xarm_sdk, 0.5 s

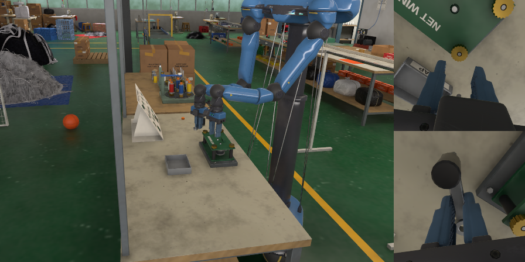R 415 -285 907, 1 -1 -100, -24 97 -1, 15. L 547 -18 978, 0 0 -100, 1 100 0, 36. Base. Camera 1689 1078 1621, -63 -68 -37, -74 67 3
right.set_servo_cartesian([415.1, -285.0, 907.1, -179.5, 0.3, -166.2])
right.set_gripper_position(137)
left.set_servo_cartesian([546.6, -18.3, 978.3, -179.7, 0.1, 179.3])
left.set_gripper_position(325)
base.move(0.0, 0.0, 0.0)

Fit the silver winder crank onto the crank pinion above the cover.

right.set_servo_cartesian([412.6, -224.4, 954.9, -180.0, 0.4, -144.6])
right.set_gripper_position(0)
left.set_servo_cartesian([546.5, -18.1, 978.4, -179.7, 0.2, 179.4])
